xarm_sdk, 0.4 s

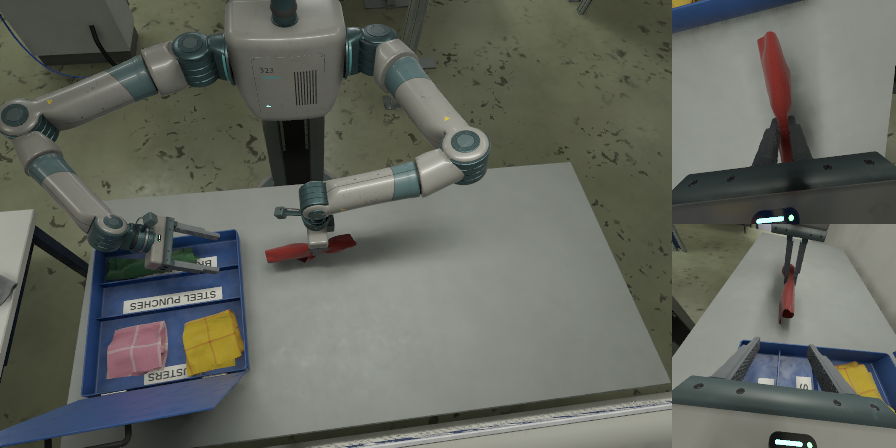R 520 -245 1014, 1 78 -62, 100 0 1, 88. L 520 32 989, 1 0 -100, -100 0 -1, 17. Base. Camera 980 -5 2045, -45 8 -89, 11 99 4
right.set_servo_cartesian([520.3, -244.6, 1014.4, 178.8, -51.5, 90.8])
right.set_gripper_position(584)
left.set_servo_cartesian([519.9, 31.8, 988.9, -179.6, 0.1, -89.9])
left.set_gripper_position(114)
base.move(0.0, 0.0, 0.0)

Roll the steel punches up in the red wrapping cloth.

right.set_servo_cartesian([520.3, -251.9, 1015.5, 180.0, -55.1, 89.9])
right.set_gripper_position(594)
left.set_servo_cartesian([519.5, 32.4, 997.4, -180.3, -0.1, -89.8])
left.set_gripper_position(52)
base.move(0.0, 0.1, 0.0)
